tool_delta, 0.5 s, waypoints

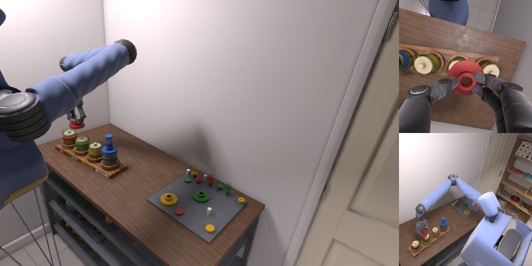R -709 702 1468, -2 100 0, -88 -2 47, 31, tips 0 -27 176, 15 27 178, -15 25 177. Base. Camera 951, 4 44 90, 99 -10 0

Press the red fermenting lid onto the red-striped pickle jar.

R489597542499499500486t500517494i500485495m500489497 B500500500
